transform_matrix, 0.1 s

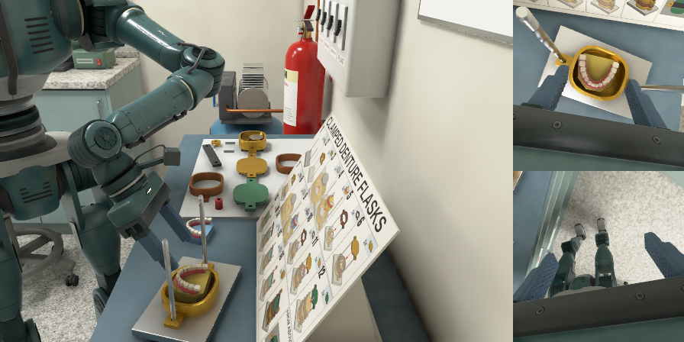R 377 -176 1226, 0 0 -100, 0 -100 0, 110. L 536 104 946, 38 36 -85, 69 -73 1, 73. Base. Camera 1038 -150 1347, -69 58 -43, 65 76 0
right matrix: 1.000 -0.001 0.000 0.377 -0.001 -1.000 0.001 -0.176 0.000 -0.001 -1.000 1.226; gripper: 0.110
left matrix: 0.618 0.685 0.385 0.536 0.586 -0.728 0.356 0.104 0.524 0.005 -0.852 0.946; gripper: 0.073
base: 0.000 0.000 0.000

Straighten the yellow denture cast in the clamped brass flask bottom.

right matrix: 1.000 -0.001 -0.001 0.378 -0.001 -1.000 0.001 -0.176 -0.001 -0.001 -1.000 1.225
left matrix: 0.618 0.684 0.386 0.542 0.585 -0.729 0.355 0.109 0.524 0.006 -0.852 0.934
